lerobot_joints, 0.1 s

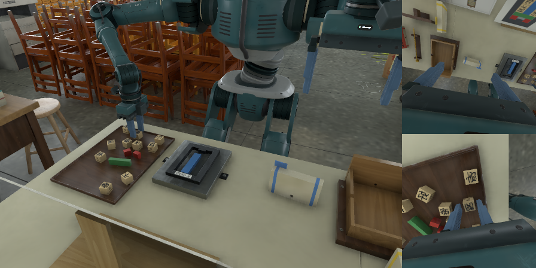R joints 74 72 -106 121 -111 67 -36, 332 -309 33, 0 0 -100, -100 1 0, 35. L joints 120 50 -106 90 109 -98 39, 482 282 347, 0 0 -100, 0 -100 0, 110. Torso joints 386. Base. Camera 967 240 538, -76 -36 -54, -42 91 -2
{"right_j1.pos": 74.3, "right_j2.pos": 72.3, "right_j3.pos": -105.7, "right_j4.pos": 121.1, "right_j5.pos": -111.2, "right_j6.pos": 67.1, "right_j7.pos": -35.6, "right_grip.pos": 32, "left_j1.pos": 120.4, "left_j2.pos": 49.5, "left_j3.pos": -105.7, "left_j4.pos": 89.6, "left_j5.pos": 109.3, "left_j6.pos": -98.0, "left_j7.pos": 38.8, "left_grip.pos": 100, "t1.pos": 386.4, "forward.pos": 0.0, "left.pos": 0.0, "turn_left.pos": 0.0}

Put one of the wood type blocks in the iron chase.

{"right_j1.pos": 74.0, "right_j2.pos": 72.2, "right_j3.pos": -105.8, "right_j4.pos": 121.0, "right_j5.pos": -111.4, "right_j6.pos": 66.8, "right_j7.pos": -35.6, "right_grip.pos": 32, "left_j1.pos": 120.4, "left_j2.pos": 49.5, "left_j3.pos": -105.7, "left_j4.pos": 89.6, "left_j5.pos": 109.3, "left_j6.pos": -98.0, "left_j7.pos": 38.8, "left_grip.pos": 100, "t1.pos": 386.4, "forward.pos": 0.0, "left.pos": 0.0, "turn_left.pos": 0.0}
